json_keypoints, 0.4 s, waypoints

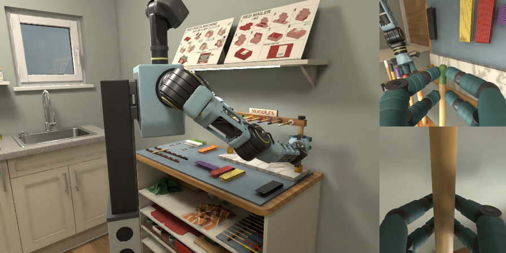R 704 47 1059, 69 72 0, -72 69 0, 5, tips 19 -10 131, 19 11 131, -19 10 131, -19 -10 131. L 423 263 1144, 33 -62 -71, -26 66 -71, 3, tips 19 10 131, 19 -10 131, -19 -10 131, -19 10 131. Base. Camera -85 -911 1368, 25 95 -20, 96 -26 -2
{"right": {"points": [621.2, -39.5, 1059.3, 713.0, 38.7, 1058.9, 695.0, 55.9, 1059.0], "thumb": [18.7, -10.4, 130.7], "index": [18.6, 10.7, 131.1], "middle": [-18.6, 10.5, 131.3], "ring": [-18.6, -10.1, 131.3]}, "left": {"points": [383.0, 337.5, 1228.5, 420.2, 270.2, 1135.6, 426.2, 254.8, 1152.1], "thumb": [18.8, 9.6, 130.5], "index": [18.6, -9.9, 131.0], "middle": [-18.6, -9.8, 130.9], "ring": [-18.6, 9.9, 131.0]}, "base": [0.0, 0.0, 0.000]}

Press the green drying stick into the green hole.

{"right": {"points": [620.7, -39.4, 1059.5, 712.5, 39.0, 1059.2, 694.4, 56.2, 1059.3], "thumb": [18.7, -10.5, 130.7], "index": [18.6, 10.6, 131.4], "middle": [-18.6, 10.4, 131.7], "ring": [-18.6, -10.4, 131.4]}, "left": {"points": [398.6, 339.0, 1229.7, 435.2, 270.2, 1137.9, 440.9, 257.3, 1152.1], "thumb": [18.8, -8.4, 121.4], "index": [18.6, 17.3, 114.5], "middle": [-18.6, 16.7, 115.3], "ring": [-18.6, -17.9, 114.5]}}
